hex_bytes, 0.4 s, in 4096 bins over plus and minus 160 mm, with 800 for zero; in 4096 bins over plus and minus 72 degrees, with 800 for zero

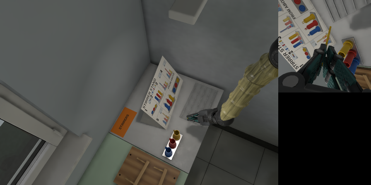R 143 1234 450, -59 75 31, 14 47 -87, 5. Base. Camera 1467, -12 88 45, 99 13 0

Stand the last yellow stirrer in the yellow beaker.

50097889181A7F9B54FFF800800800
